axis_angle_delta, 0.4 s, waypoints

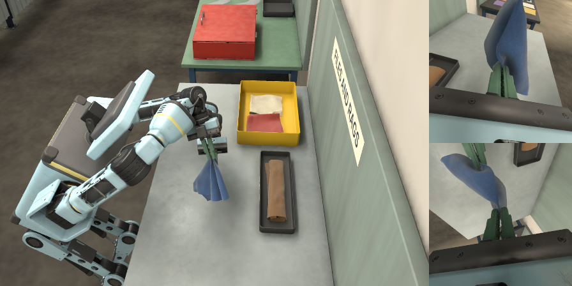R 570 -79 298, 31 -44 -84, 95 14 28, 5. L 572 -32 189, 13 -93 -34, -99 -13 -4, 2. Base. Camera 706 -1137 1276, -9 75 -65, 100 9 -3

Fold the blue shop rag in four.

right position: 0.0 0.0 0.0; gripper: 0.7
left position: -0.2 0.0 0.0; gripper: 1.4
base: 0.0 0.0 0.0
